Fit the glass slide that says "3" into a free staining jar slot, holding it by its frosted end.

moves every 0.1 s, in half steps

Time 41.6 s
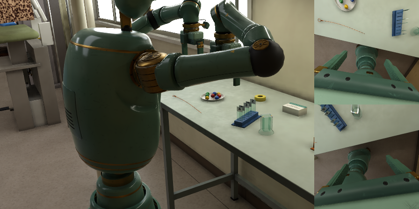C520 R551587534500600500543500410110e564554466 L532587608500600500543500410110e492546668

R500500500500500500483
R504500507500504500500
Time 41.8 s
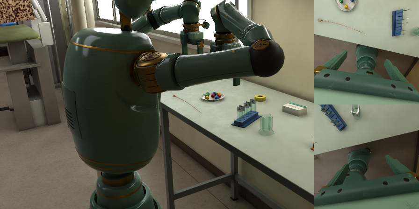C520 R552587534500600500543500410094e564554466 L532587608500600500543500410110e492546668

R510502520500512500468
R519508536500520500500 L498498501
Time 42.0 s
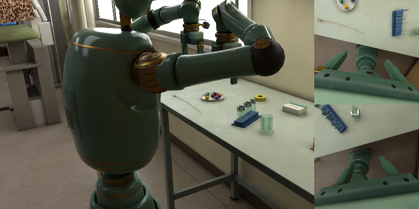C520 R553587536500600500539500408076e565554468 L532587608500600500543500410110e492546668

R528512552500528500483
R533514563500534500500
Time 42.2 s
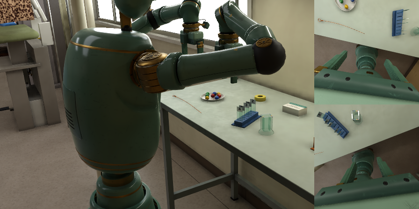C520 R556588541500600500530500405059e567554473 L532587608500600500543500410110e492546668

R537514566500536500483
R539516568501538498500
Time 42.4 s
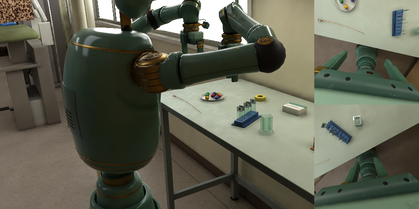C520 R561590550499600499513499401042e569555480 L532587608500600500543500410110e492546668

R539518568501538498483
R537520566502538499500
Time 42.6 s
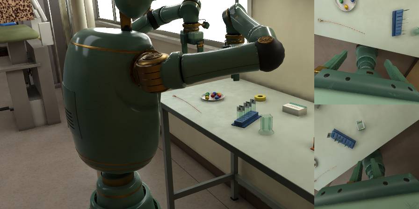C520 R565592557499600499499499400025e571556487 L532587608500600500543500410110e492546668

R537524566502538499484
R537526566501538498500
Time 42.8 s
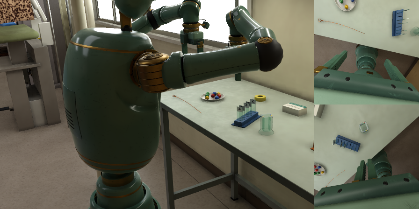C520 R568594563499600500488500401008e572557493 L532587608500600500543500410110e492546668

R536528564501536498500
R535530562501536498500e503528560
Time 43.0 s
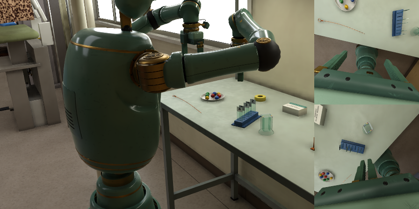C520 R573598572499600500471499404008e573559500 L532587608500600500543500410110e492546668

R535536561502538499500
R532542557502538499500
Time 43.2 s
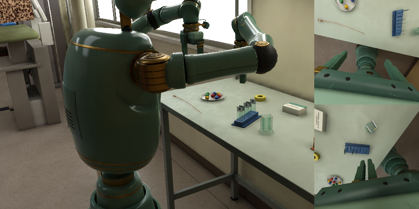C520 R576601577499600500461499408008e573563507 L532587608500600500543500410110e492546668

R531548553501538498500
R523556543501536498500
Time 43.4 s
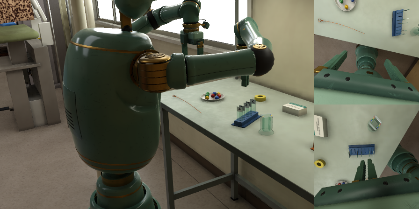C520 R580608584499600500445499417008e572566512 L532587608500600500543500410110e492546668

R518562532501534498500
R510556518501526498500 L499500498
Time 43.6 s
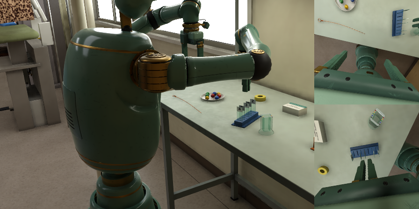C520 R582613586500600500437499422008e572570516 L532587608500600500543500410110e492546668

R502546508502512499500
R501528502
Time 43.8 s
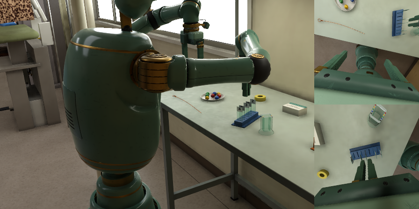C520 R582620587499600500433500426008e571574517 L532587608500600500543500410110e492546668

R500512500
hold
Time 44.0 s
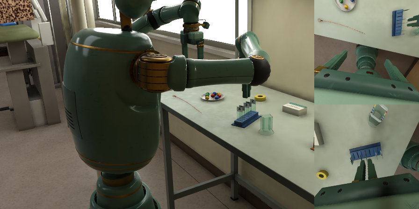C520 R583620587500600500433500426008e571575517 L532587608500600500543500410110e492546668

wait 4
R498498499
hold
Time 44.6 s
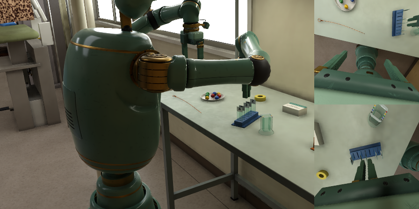C520 R583620587500600500433500426008e571575516 L532587608500600500543500410110e492546668

hold
R500500500
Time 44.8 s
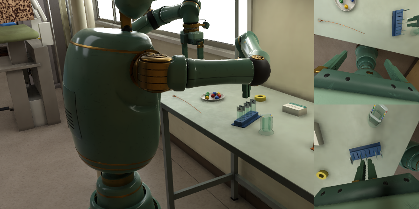C520 R582620587500600500433500426008e571575516 L532587608500600500543500410110e492546668

R501512502
R501526504
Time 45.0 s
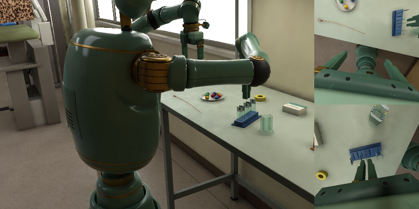C520 R583622588500600500433500426008e571575517 L532587608500600500543500410110e492546668

R501530502
R500528500e496524501
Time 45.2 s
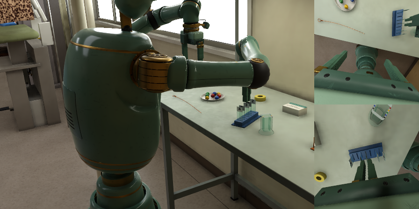C520 R583626588500600500433500426008e571577517 L532587608500600500543500410110e492546668

R498524501
R498518501
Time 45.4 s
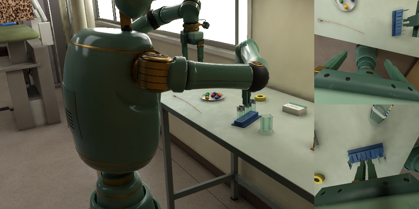C520 R583628588500600500433500426008e570580517 L532587608500600500543500410110e492546668

R500510500
R502502501
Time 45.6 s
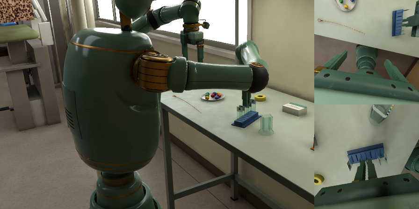C520 R583629588500600500433500426008e570581517 L532587608500600500543500410110e492546668

hold
hold
R500498500500500500492
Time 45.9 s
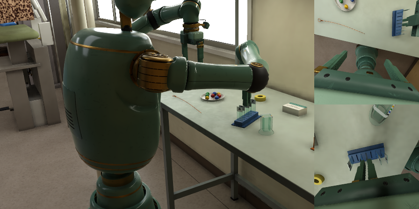C520 R583629588500600500433500426008e570581517 L532587608500600500543500410110e492546668

hold
hold
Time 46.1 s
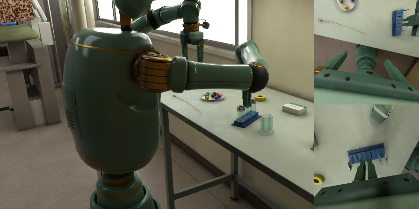C520 R583629588500600500433500426008e570581517 L532587608500600500543500410110e492546668

hold
hold
hold
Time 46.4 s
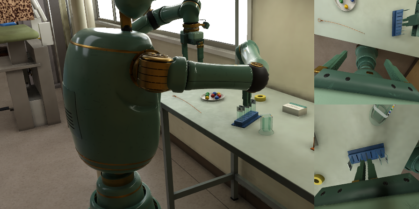C520 R583629588500600500433500426008e570581517 L532587608500600500543500410110e492546668

hold
hold
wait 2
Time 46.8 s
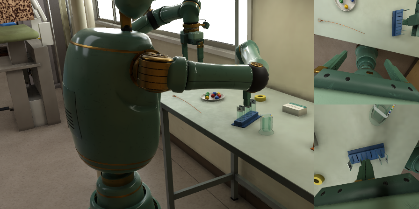C520 R583629588500600500433500426000e570581517 L532587608500600500543500410110e492546668

R498484499
R498468499
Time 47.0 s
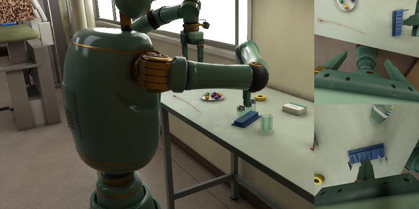C520 R583628588500600500433500426000e570580517 L532587608500600500543500410110e492546668

R500452500500498500500
R500438500500492500500
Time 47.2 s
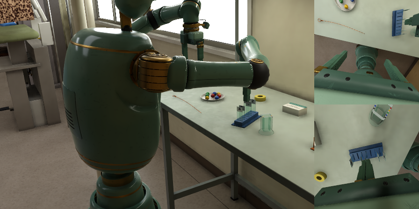C520 R583625588500600500433500426000e571577517 L532587608500600500543500410110e492546668

R499420498500480500500
R500412494500470500500
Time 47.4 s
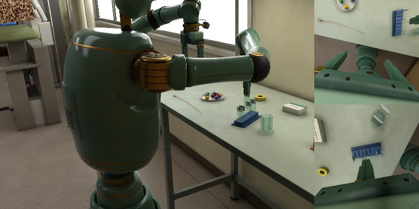C520 R583615588500600501439500421000e571571518 L532587608500600500543500410110e492546668

R508426477498466501500e503450489
R515452460498466501500
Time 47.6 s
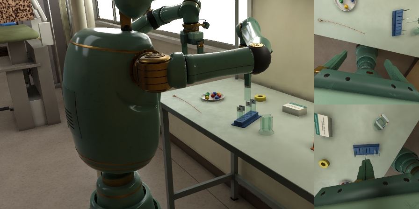C520 R584606586500600500450500414000e572565516 L532587608500600500543500410110e492546668

R518474447500466500500
R522488439500466500500
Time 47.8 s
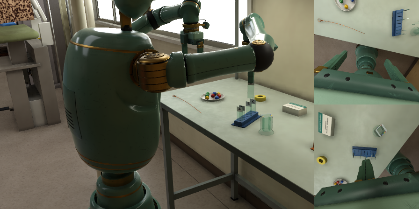C520 R585604582500600500458500409000e572562511 L532587608500600500543500410110e492546668

R521496437500468500500
R521498437500468500500
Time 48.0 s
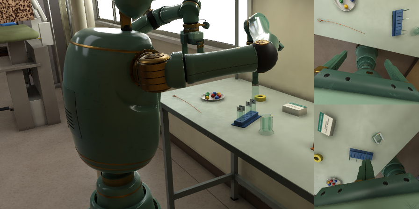C520 R588603575500600500470500405000e573561504 L532587608500600500543500410110e492546668

R520500435498466501500
R523504437498466501500
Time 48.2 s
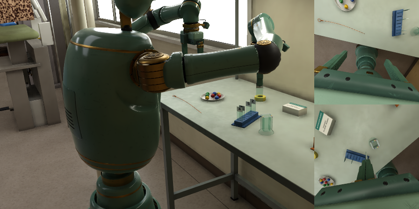C520 R591603567500600500486500401000e573560498 L532587608500600500543500410110e492546668

R521512444498468501500
R515518452500474500500
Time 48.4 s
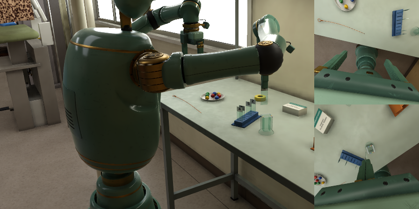C520 R593604560500600500498500400000e572560492 L532587608500600500543500410110e492546668

R508526471500484500500
R503530489
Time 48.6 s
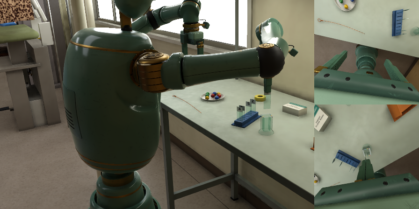C520 R594606557500600500504500400000e572561489 L532587608500600500543500410110e492546668

R500520500e502518501
hold
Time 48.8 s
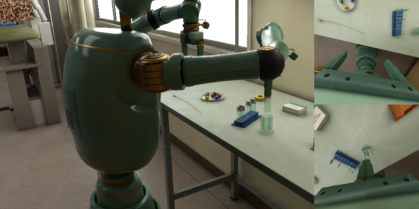C520 R594609557500600500506500400000e572563489 L532587608500600500543500410110e492546668

hold
hold
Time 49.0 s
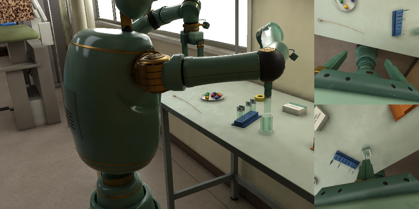C520 R594610557500600500505500400000e572564489 L532587608500600500543500410110e492546668

hold
R498504501
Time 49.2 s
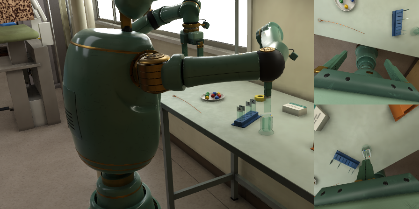C520 R594610557500600500505500400000e572564489 L532587608500600500543500410110e492546668

R496506501
R496506499500498500500
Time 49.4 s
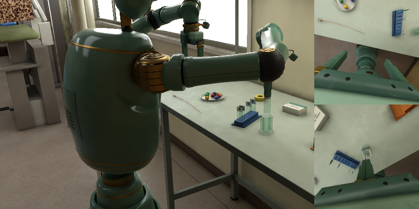C520 R594610557500600500505500400000e572564489 L532587608500600500543500410110e492546668

R498506499
R498510499
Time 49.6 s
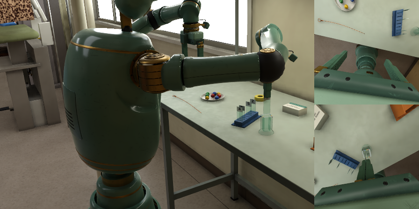C520 R594611557500600500506500400000e572565489 L532587608500600500543500410110e492546668

R498510499
R500510500
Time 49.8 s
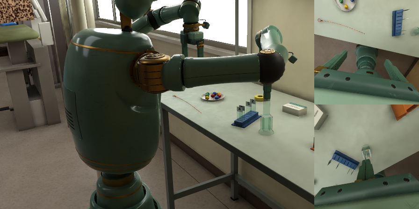C520 R594612557500600500506500400000e572565488 L532587608500600500543500410110e492546668

R500510500
R500510500
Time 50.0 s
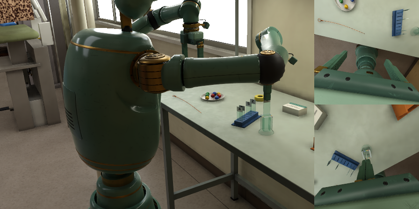C520 R594614557500600500506500400000e572566489 L532587608500600500543500410110e492546668

R499510498
R498510499
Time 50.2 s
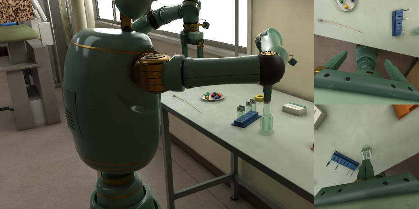C520 R594615557500600500506500400000e572567488 L532587608500600500543500410110e492546668

R498510501
R498510501
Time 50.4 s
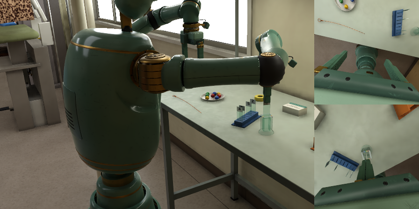C520 R594616557500600500506500400000e572567488 L532587608500600500543500410110e492546668

R500510500
R499510498
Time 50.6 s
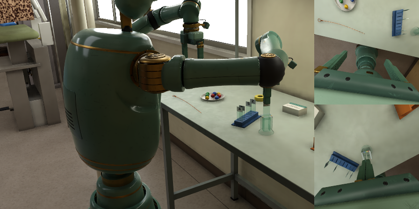C520 R594617557500600500506500400000e572568488 L532587608500600500543500410110e492546668

R498510499
R498510501
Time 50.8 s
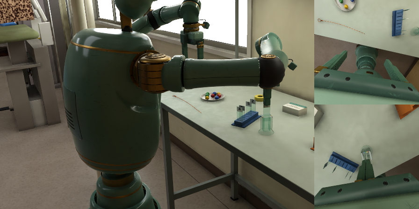C520 R594619557500600500506500400000e572569488 L532587608500600500543500410110e492546668

R500510500
R500510500
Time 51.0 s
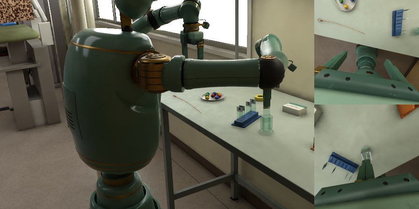C520 R594620557500600500506500400000e572569488 L532587608500600500543500410110e492546668

R498510499
R498510499
